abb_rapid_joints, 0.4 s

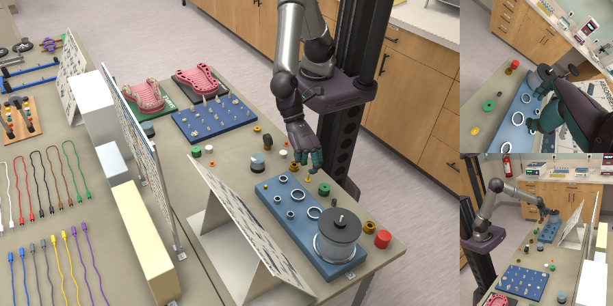R joints -24 32 29 96 26 33 -68, 351 444 190, -2 1 -100, -9 100 2, 47, tips 15 15 125, 23 78 126, 7 78 125, -10 40 66, -22 39 60. Torso joints 677. Base. Camera 793 1080 923, -23 -70 -67, -94 35 -5
MoveAbsJ [-24.0,32.4,29.1,95.7,25.6,32.6,-68.2], vmax, fine, tool0;
g_MoveTo 47.4;
Set_thumb [14.5,15.5,124.7];
Set_index [23.5,77.8,125.6];
Set_middle [6.6,78.0,125.3];
Set_ring [-9.7,40.1,65.9];
Set_little [-21.5,38.9,59.5];
Set_torso [677.5];
Set_base [0.0,0.0,0.0];

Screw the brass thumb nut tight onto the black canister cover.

MoveAbsJ [-1.8,28.4,38.3,110.4,30.6,36.6,-91.1], vmax, fine, tool0;
g_MoveTo 47.3;
Set_thumb [14.6,15.5,124.9];
Set_index [23.5,77.6,125.6];
Set_little [-21.5,39.0,59.6];
Set_base [-0.3,0.0,0.0];
